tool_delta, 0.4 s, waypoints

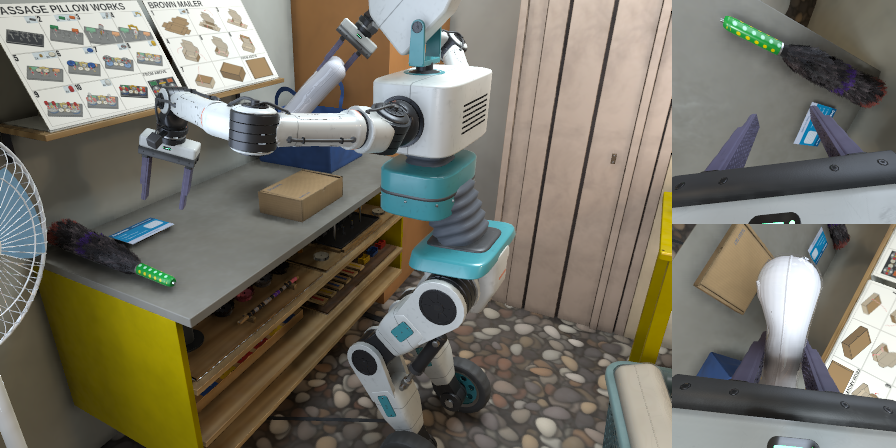R -33 234 1649, -67 74 -3, -74 -67 2, 45. L -432 453 1162, -29 94 15, -95 -30 0, 81. Base. Camera 624, -1 42 91, 100 2 0

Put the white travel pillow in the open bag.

R427472439505479522495 L491494505492497523500 B500500500
